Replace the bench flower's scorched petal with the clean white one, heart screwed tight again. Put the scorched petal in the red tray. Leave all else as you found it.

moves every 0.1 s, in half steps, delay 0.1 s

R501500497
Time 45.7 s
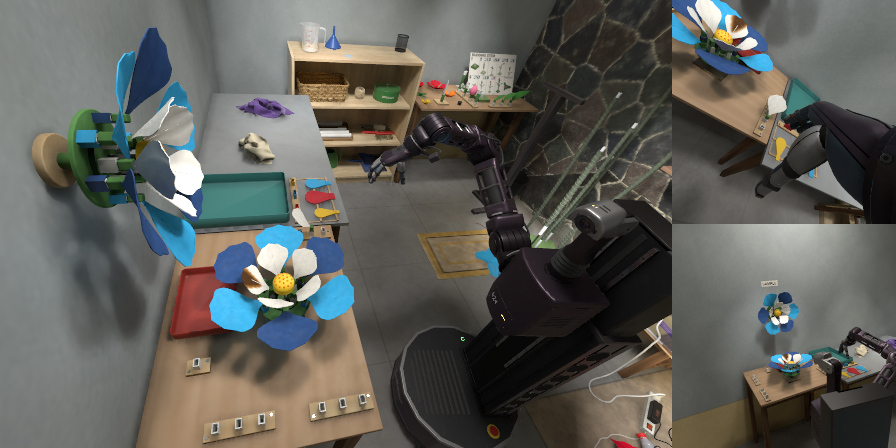C545 R552634436500600500400500498080t513490603i518589604m503590605r489590602l476588586e631616464

hold
Ri501500500r500491501l500498501
Rm501500500r500464495l502480506
Ri502500500m502500500r502446473l505455497
Rr502456456l506448473
Rl504466460
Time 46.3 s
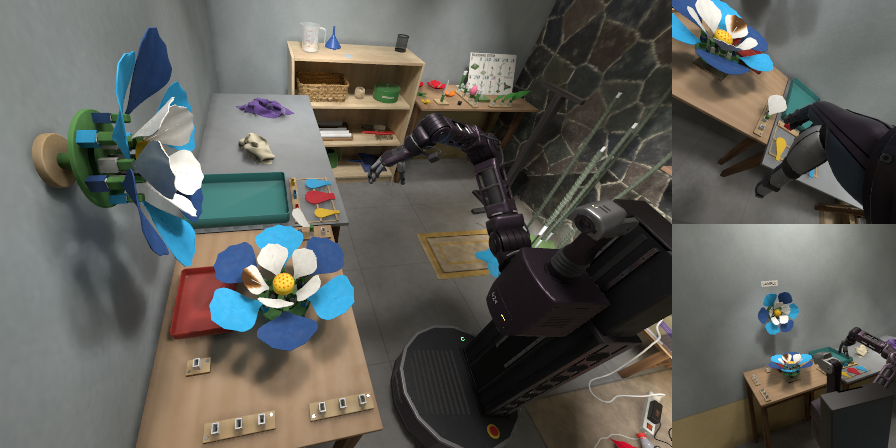C545 R552634436500600500400500498080t513490603i519589604m505590605r490543588l479555589e631616464

hold
Rl500500487
Rr500500498l501500498
R501496497r500500498l500500498
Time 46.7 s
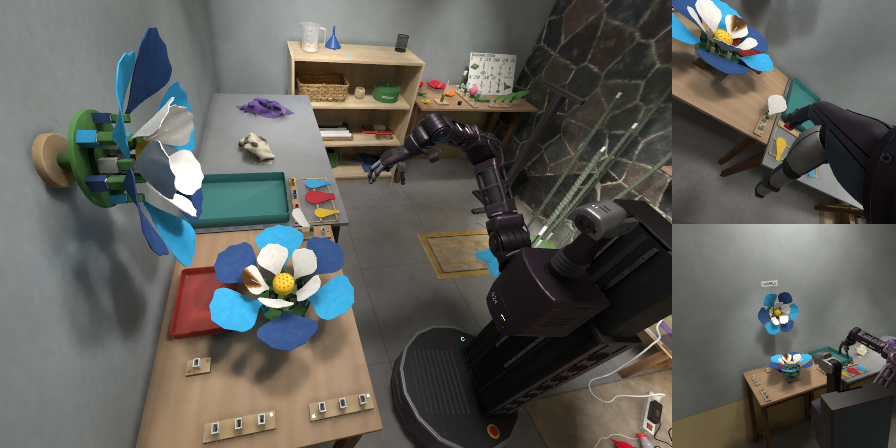C545 R552634436500600500400500498080t513489603i520589604m505590605r491533559l482532552e631616464

R501492497l500501498e500494500
R501486497r500500498e501488502
R502478499e501480502
R500472500e501474502
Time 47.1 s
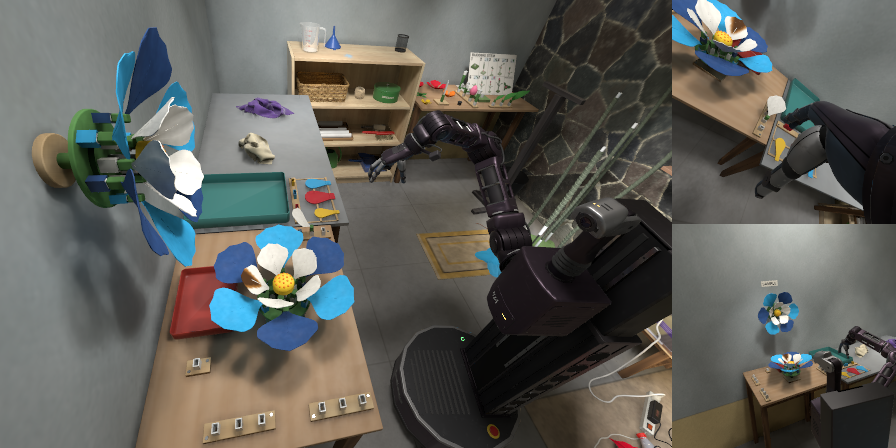C545 R552632436500600500400500498080t513489603i520589604m505590605r491533557l482533550e631615464

R500464500r500500499e501466502
R501458497e499460503
R501452497r500501499e500454500
R501446497e499452498
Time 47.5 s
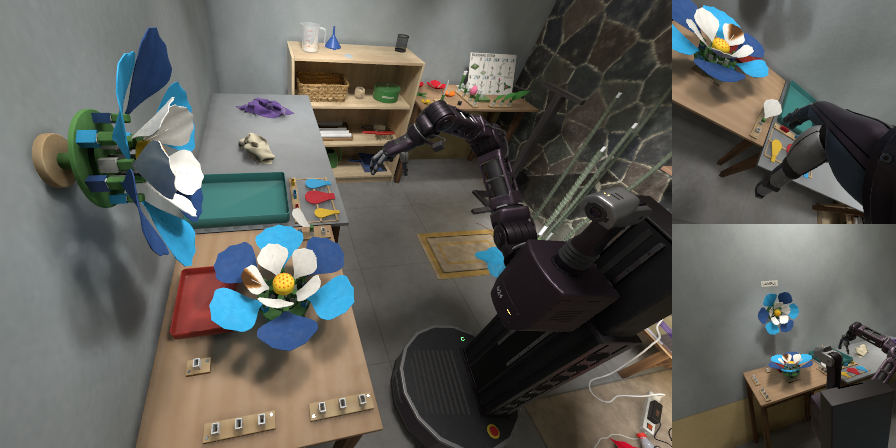C545 R552623437500600500400500498080t513489603i520589604m505590605r491533556l482533550e631606464

R501444497e498452497
R501450497e500456500
R501454497e500456500
R501454497e501456502
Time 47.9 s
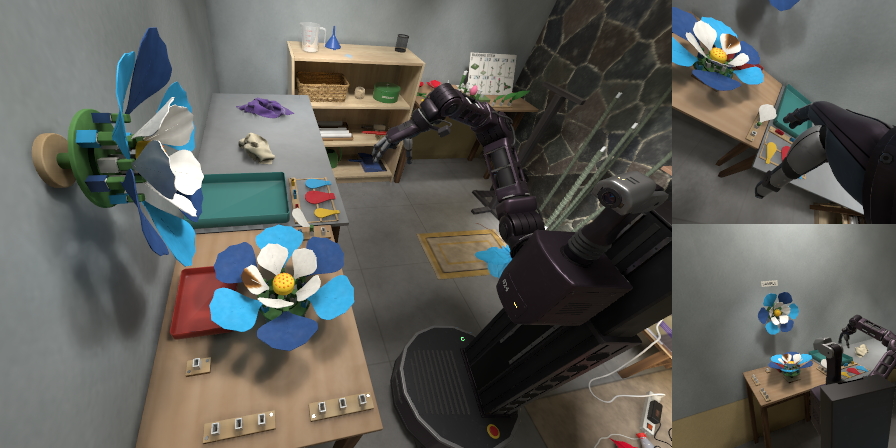C545 R552614436500600500400500498080t513489603i520589604m505590605r491534556l482533550e631598464

R501454497e501456502
R501454497e501456502
R501454497e501458502
R501456497e501458502
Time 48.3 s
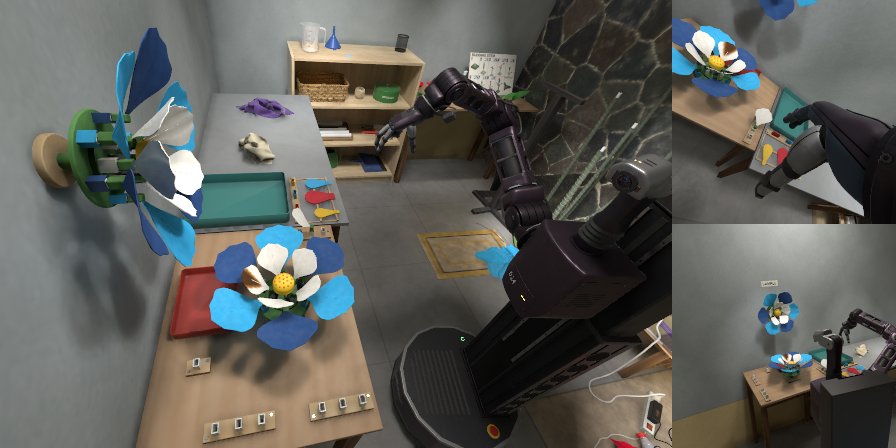C545 R552604436500600500400500498080t513489603i520589604m505590605r491534556l482533550e631587464

R501454497e500456500
R501456497e501458502
R501456497e501458502
R502458499e501458502
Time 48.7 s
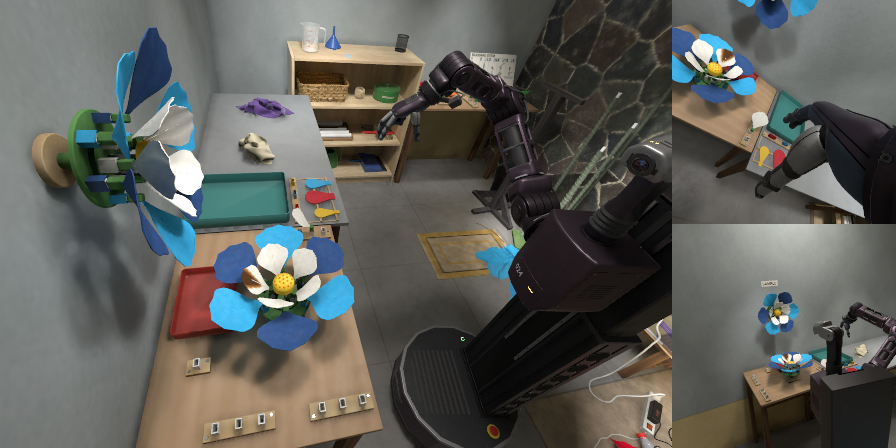C545 R552595436500600500400500498080t513489603i520589604m505590605r491534556l482533550e631578464

R502456499e501458502
R501452497e500456500
R501452497e498456501
R501456497e499456503
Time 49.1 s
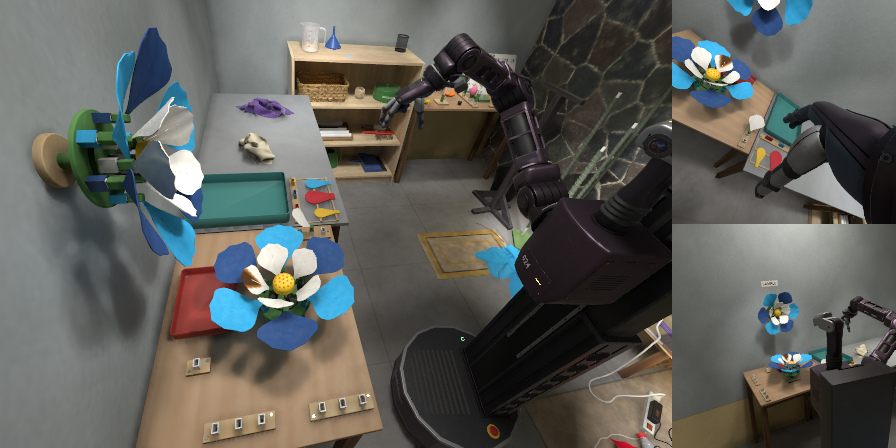C545 R552587436500600500400500498080t513489603i520589604m505590605r491534556l482533550e631572464

R501454497e501456502
R501454497e500456500
R501454497e500456500
R501456497e501458502
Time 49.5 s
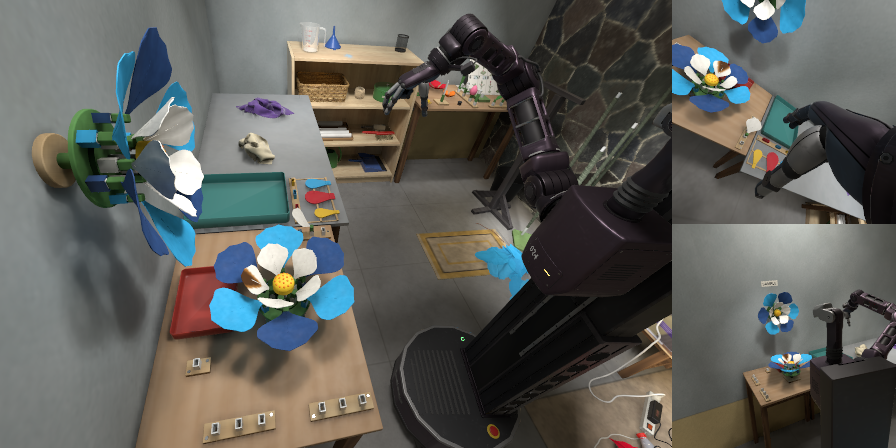C545 R552578436500600500400500498080t513489603i520589604m505590605r491534556l482533550e631562464

R501456497e501458502
R501456497e499458503
R501456497e499456503
R501452497e501454502
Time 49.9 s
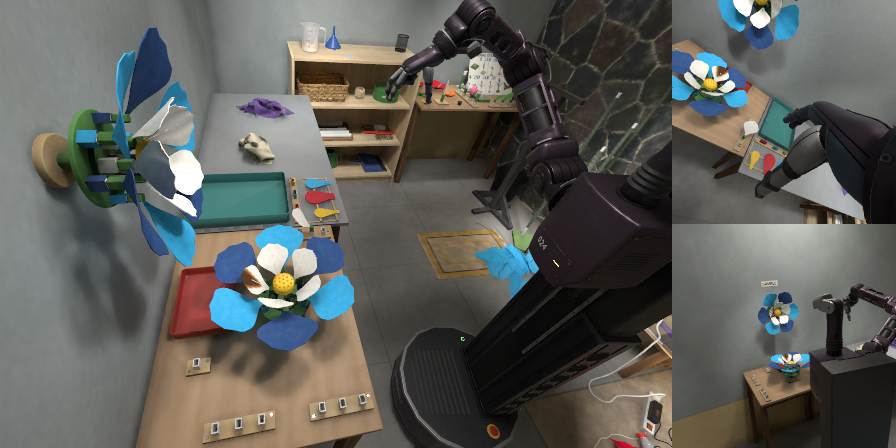C545 R552570436500600500400500498080t513489603i520589604m505590605r491534556l482533550e631554464

R501452497e500454500
R501452497e500456500
R501454497e500456500
R501454497e501458502
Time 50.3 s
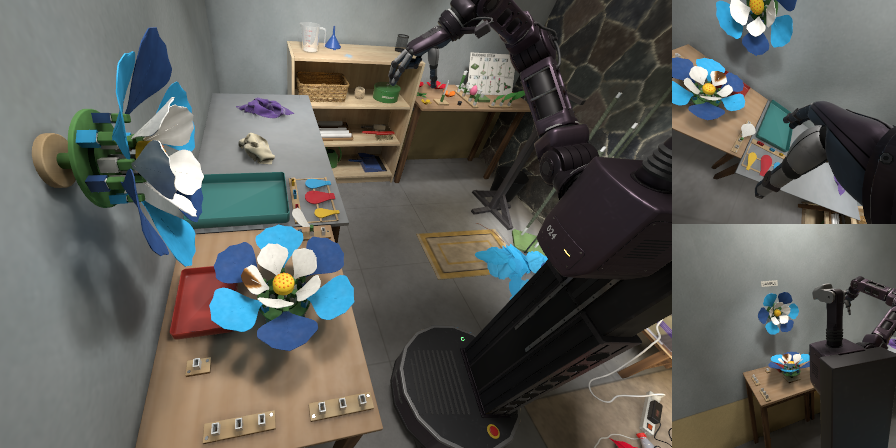C545 R552560436500600500400500498080t513489603i520589604m505590605r491534556l482533550e631544464

R501456497e501458502
R501458497e501460502
R501456497e501460502
R501456497e501458502
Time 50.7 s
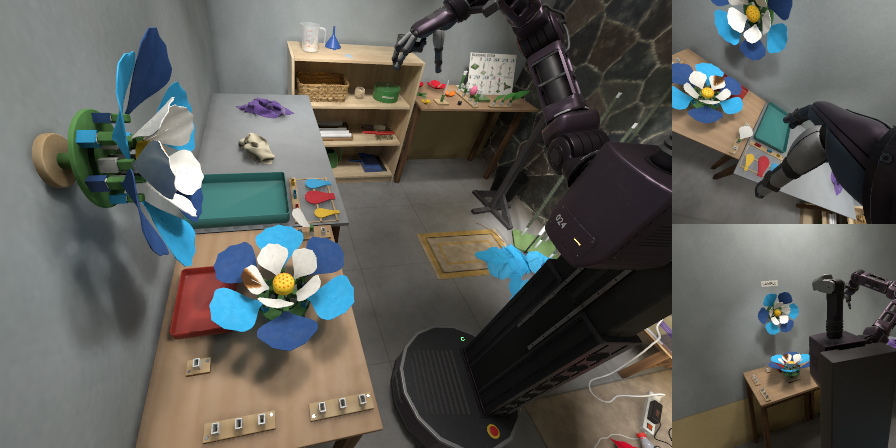C545 R552552436500600500400500498080t513489603i520589604m505590605r491534556l482533550e631536464

R501456497e501456502
R501454497e501456502
R501454497e501458502
R501456497e501458502
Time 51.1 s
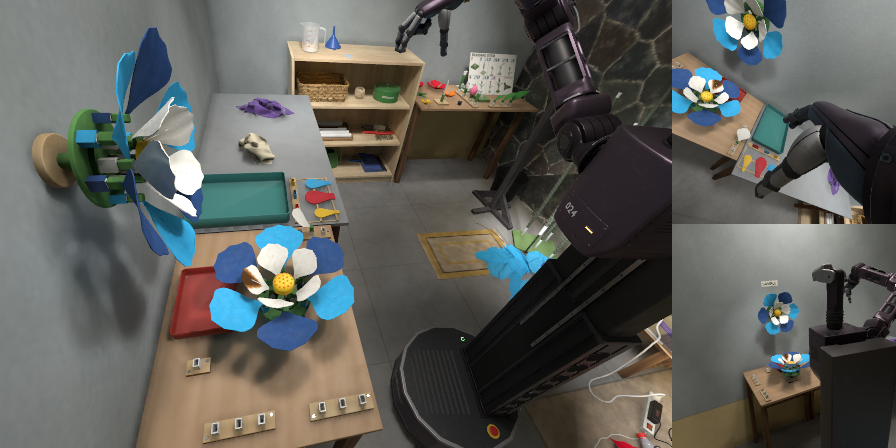C545 R552543437500600500400500498080t513489603i520589604m505590605r491534556l482533550e631527464

R501462497e500460504
R501468497e502464506
R501476497e500474504
R501484497e501484502
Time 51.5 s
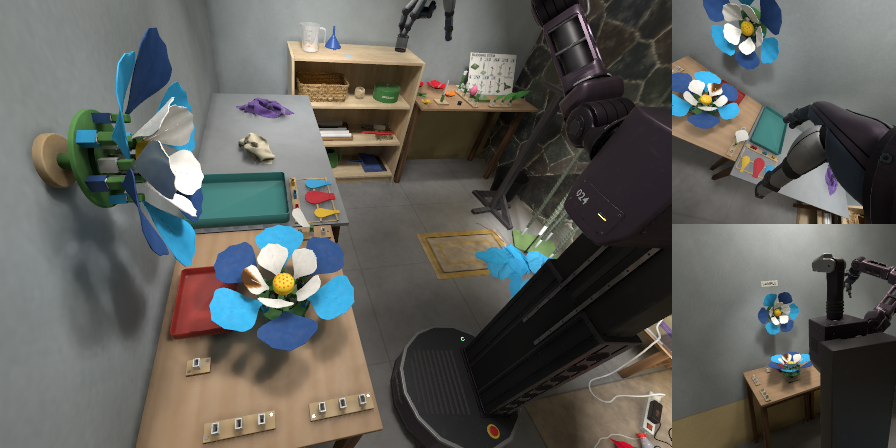C545 R552536437500600500400500498080t513489603i520589604m505590605r491534556l482533550e631518464

R501490497
hold
hold
hold
R503526493500502500500t500506501i500492501m500493500e497522514
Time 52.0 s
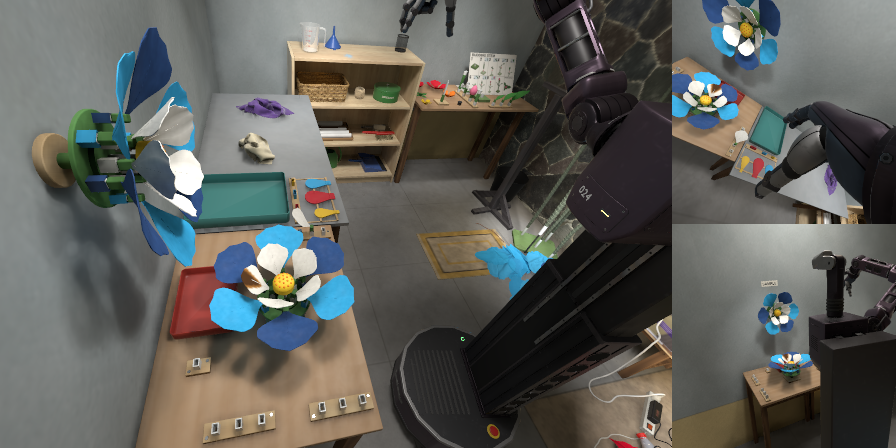C545 R552534437500600500400500498080t513489603i520589604m505590605r491534556l482533550e631516464

R506556491500506500500t500512501i500487501m500488500e492546529
R509586487500510500500t500508501i500491501m500488500e490568537
R509602487500514500500t500505500i500496500m500495500e494570535
R509618485500516500500t500501500
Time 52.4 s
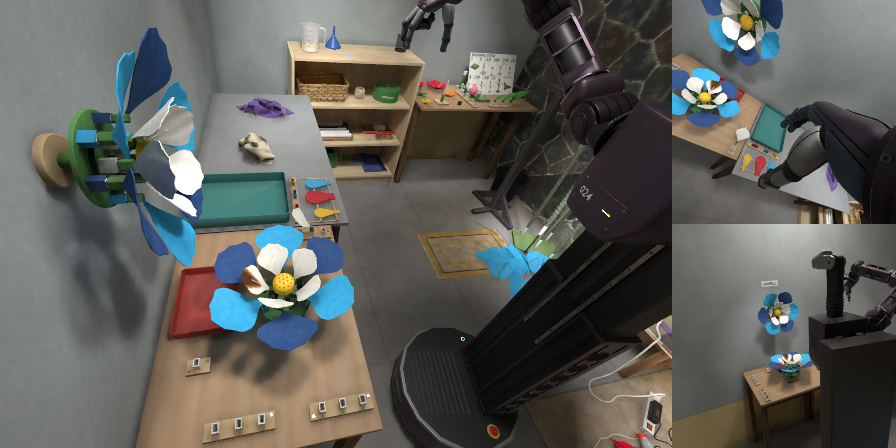C545 R553544435500600500400500502067t513499605i520578606m505579605r491534556l482533550e630523468

R511624484500518500500t500511501i500495500m500496500r500500499l500500499
R513626482500518500500t500503500i500498500m500498500r500499500l501500500
R513626482500518500500t500515500i500494500m500492499r500500499l501500499
R513628482500518500500t500498499i500501500m500501500r500500501l501500500
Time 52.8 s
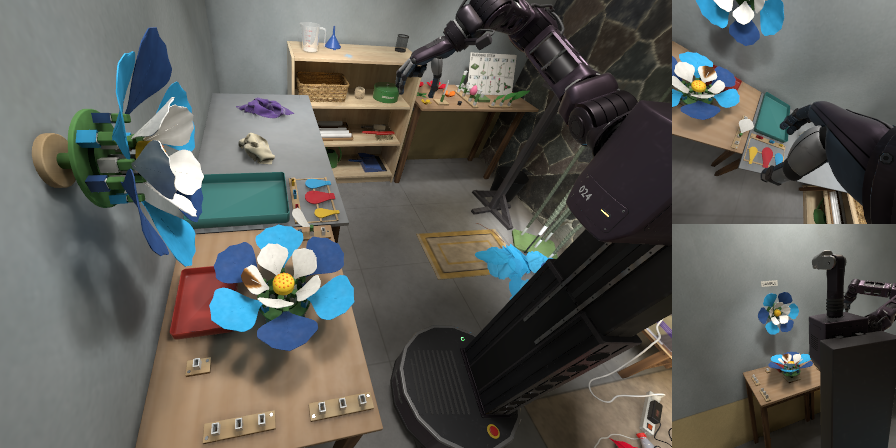C545 R555568433500600500401500514057t513505605i520575606m505576605r491534555l482533550e629535473

R511628484500518500500m500501500e480548506
R511626484500518500500
R512628485500518500500e467546497
R512626485500518500500
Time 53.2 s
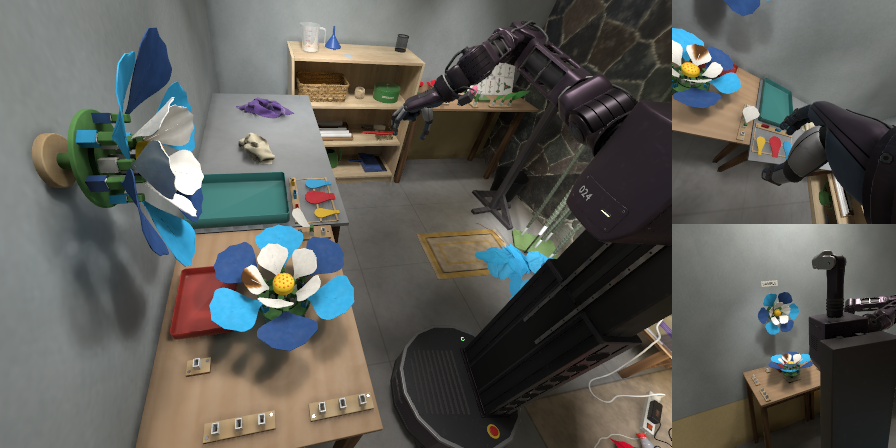C545 R558597430500600500404500527058t513504604i520575606m505575605r492534556l483533550e624546474

R512626485500518500500
R511622484500518500500e449544483
R511620484500518500500e447548480
R510608486500516500500e450544478
